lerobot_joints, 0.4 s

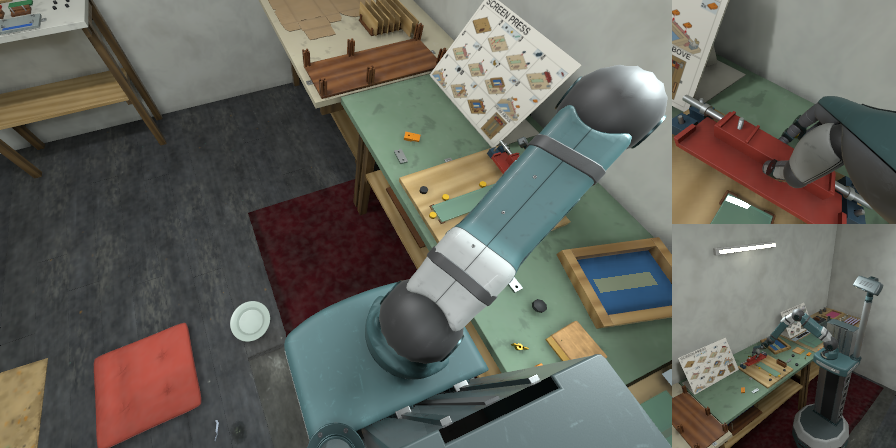R joints 66 48 99 -9 30, 344 -577 48, 34 -1 -94, -1 -100 1, 12, tips 18 29 124, 17 66 125, 7 45 63. Torso joints 695. Base. Camera 3 149 766, 47 -18 -87, -35 -94 0
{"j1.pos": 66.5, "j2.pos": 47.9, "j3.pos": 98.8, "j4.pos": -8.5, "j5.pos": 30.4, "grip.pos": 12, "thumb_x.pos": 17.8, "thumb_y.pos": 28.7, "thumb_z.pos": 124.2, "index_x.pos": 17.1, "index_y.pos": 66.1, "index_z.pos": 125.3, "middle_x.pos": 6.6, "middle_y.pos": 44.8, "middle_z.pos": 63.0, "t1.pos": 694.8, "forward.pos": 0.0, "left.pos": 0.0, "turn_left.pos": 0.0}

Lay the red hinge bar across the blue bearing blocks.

{"j1.pos": 66.4, "j2.pos": 49.4, "j3.pos": 98.4, "j4.pos": -9.7, "j5.pos": 30.3, "grip.pos": 0, "thumb_x.pos": 21.2, "thumb_y.pos": 58.9, "thumb_z.pos": 112.1, "index_x.pos": 20.2, "index_y.pos": 37.3, "index_z.pos": 113.5, "middle_x.pos": 6.6, "middle_y.pos": 44.9, "middle_z.pos": 63.0, "t1.pos": 694.9, "forward.pos": 0.0, "left.pos": 0.0, "turn_left.pos": 0.0}
